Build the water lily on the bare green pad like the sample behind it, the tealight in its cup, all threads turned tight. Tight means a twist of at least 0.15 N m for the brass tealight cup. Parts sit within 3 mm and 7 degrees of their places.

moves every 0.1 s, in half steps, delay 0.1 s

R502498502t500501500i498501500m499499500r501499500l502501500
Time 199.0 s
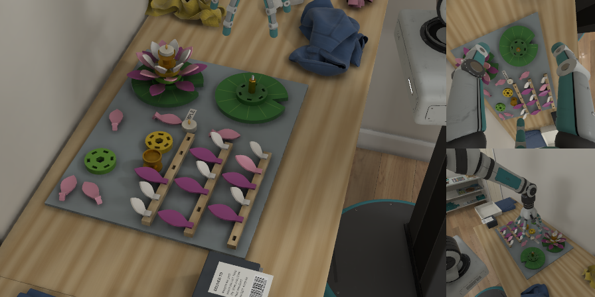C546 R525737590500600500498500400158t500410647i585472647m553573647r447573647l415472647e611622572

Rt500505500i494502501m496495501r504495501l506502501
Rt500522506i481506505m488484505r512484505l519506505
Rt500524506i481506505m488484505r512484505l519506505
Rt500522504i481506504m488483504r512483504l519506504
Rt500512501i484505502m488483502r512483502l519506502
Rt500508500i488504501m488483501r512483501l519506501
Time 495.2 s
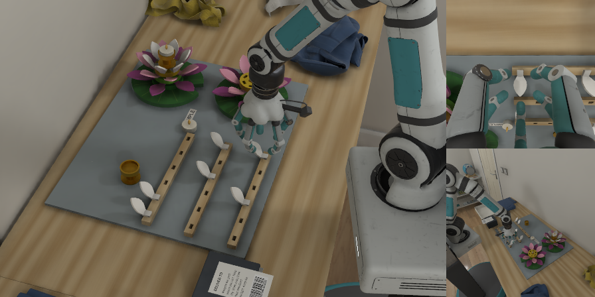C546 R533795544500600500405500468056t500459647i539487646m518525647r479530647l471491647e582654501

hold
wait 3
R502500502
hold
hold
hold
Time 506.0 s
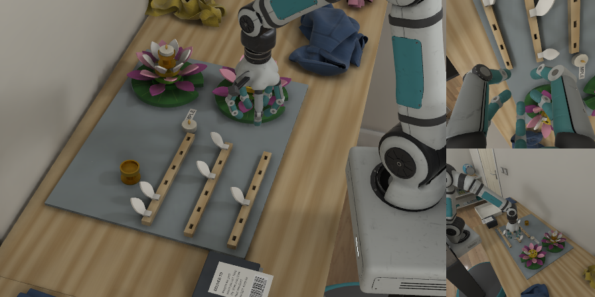C546 R529780550504600496485505599053t500459647i539487646m516521647r479530647l475492647e585653500

R485500407499392506500
R485500407498394504500
R485514407498394504500
R484530409498394504500
R484552411500396504500
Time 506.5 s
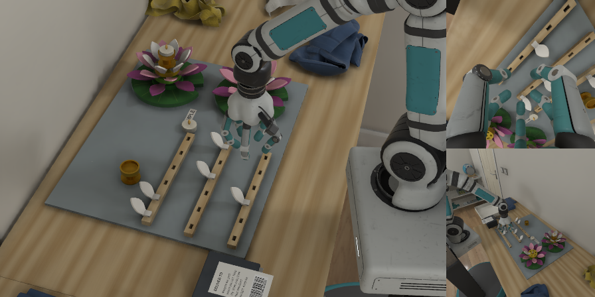C546 R524783522502600499404502529053t500459647i539487646m516521647r479530647l475492647e590651489

R486566417500402504500
R492556436500424502500
R494536458498450502500
R498516480498476502500
hold
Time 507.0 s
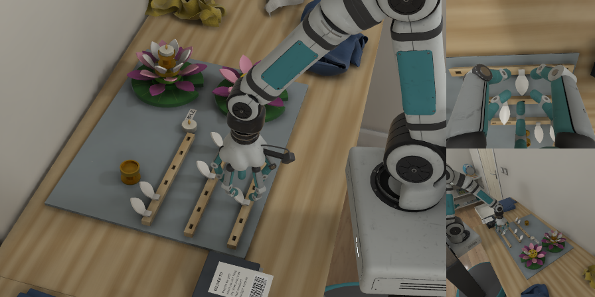C546 R522795507500600500405500469053t500459647i539487646m516521647r479530647l475492647e582652489

R502498502500500500500
hold
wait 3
R500500502
R500500504
hold
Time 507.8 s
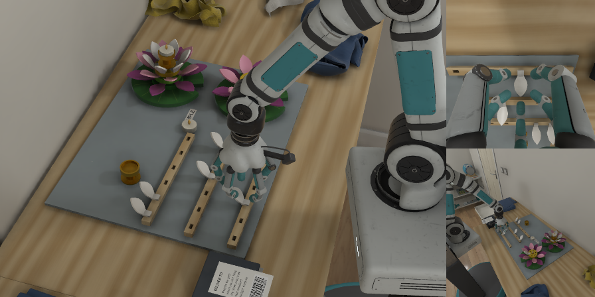C546 R522795507500600500405501468053t500459647i539487646m516521647r479530647l475492647e582653489

hold
hold
R502512500
R500524498498498500500
R500526498
R500522502
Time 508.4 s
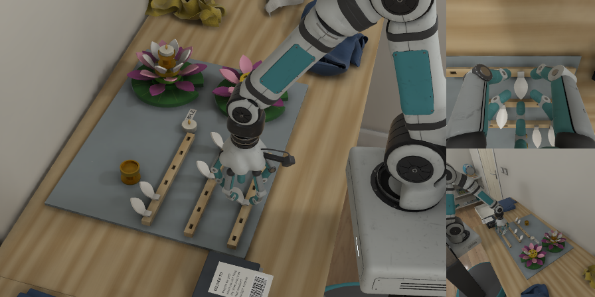C546 R522799507500600500405500468053t500459647i539487646m516521647r479530647l475492647e578654490

R502518502
R502514500
R502508500
hold
R502500502
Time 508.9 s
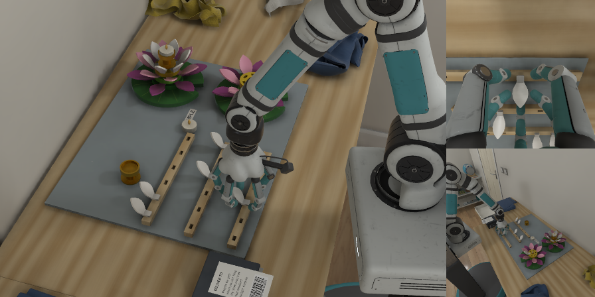C546 R522803507500600500405500467053t500459647i539487646m516521647r479530647l475492647e575655491

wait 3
Rm495493500r506492500l508502500
hold
Rr505493500
Rm496495499l507502499
Rm493493497l509504497
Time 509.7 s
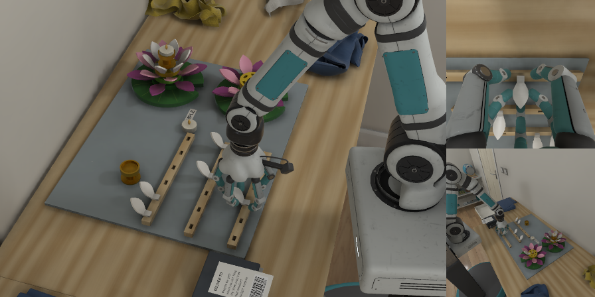C546 R522803507500600500405500467044t500459647i539487646m513517648r484522647l479493648e575655491

Rm491491495l512505495
Rm490490493l513507493
Rm489490492l515508492
Rl514508491
hold
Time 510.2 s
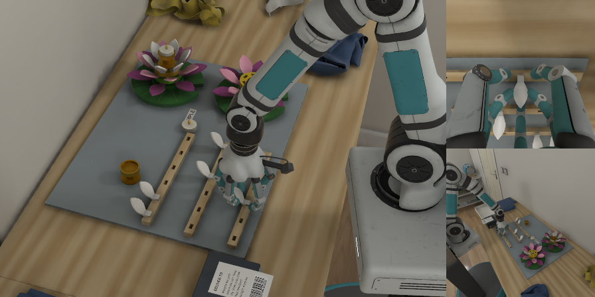C546 R522803507500600500405500467042t500459647i539487646m512515647r485522647l482493648e575655491

hold
R500486500
R500470502
R503444506500504500500
R505422514500510500500
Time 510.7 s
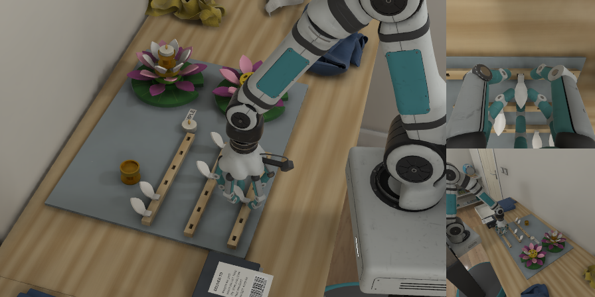C546 R522799507500600500405500468041t500459647i539487646m512515647r485522647l484494646e581653489

R508410539500528500500
R512410569502550500500
R517420599502570498500
R519438617502584498500
R520462627502590498500
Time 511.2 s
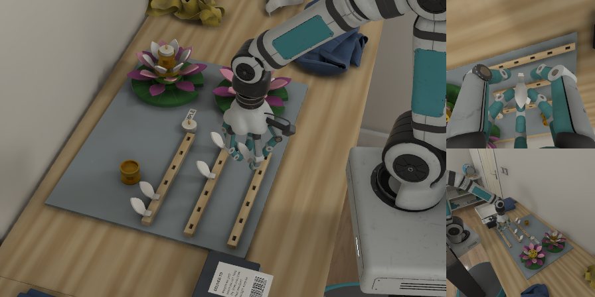C546 R524778521500600500400500503041t500459647i539487646m512515647r485522647l484494646e595650487

R522484629502592498500
R522498629504594498500
R520502627504594498500
R522502627504592498500
R522502629506592499500
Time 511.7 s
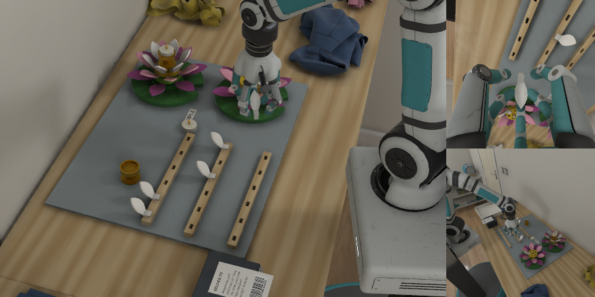C546 R530772555502600500438501579041t500459647i539487646m512515647r485522647l484494646e589652497

R522508627506592499500
R521518625506592499500
R519538623506588499500
R519554615506582499500
R514550589506564499500
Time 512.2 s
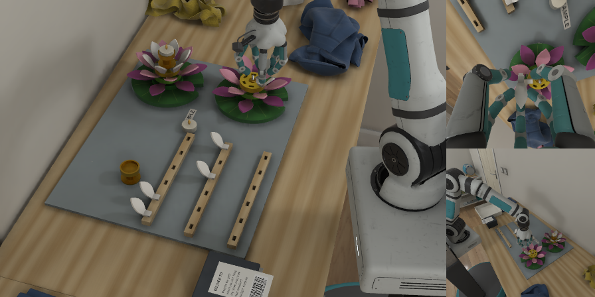C546 R536776590504600501520498598041t500459647i539487646m512515647r485522647l484494646e581660517

R509536557506542499500
R504518526504522500500
R503506506
hold
hold
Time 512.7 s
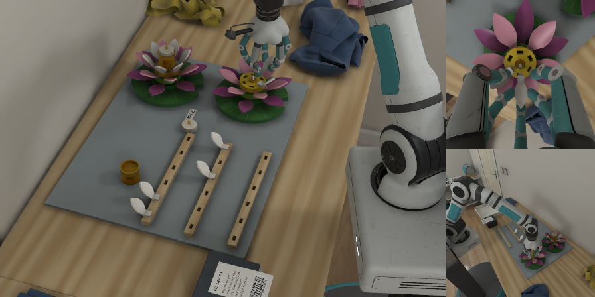C546 R538785604505600502553495585041t500459647i539487646m512515647r485522647l484494646e577667528

hold
hold
R500498496
hold
hold
R502498498
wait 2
R504502498502500498500
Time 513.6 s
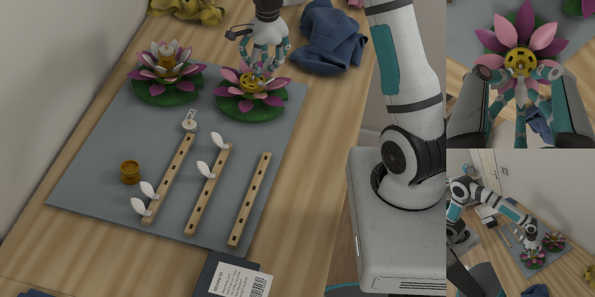C546 R538785603505600502552495585041t500459647i539487646m512515647r485522647l484494646e577667528

R506506497504498496500
R506508499
R506508501
R506506499
R504504498
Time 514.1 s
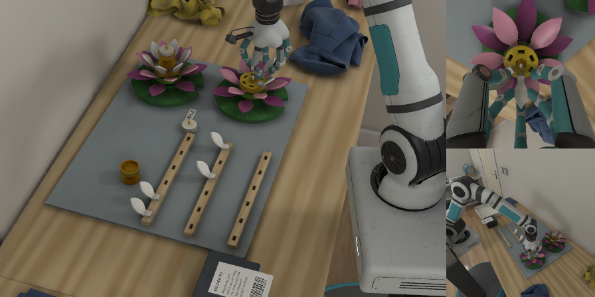C546 R539787604507600504552493585041t500459647i539487646m512515647r485522647l484494646e577667528

hold
hold
hold
R502502500
R502506500
R500508498
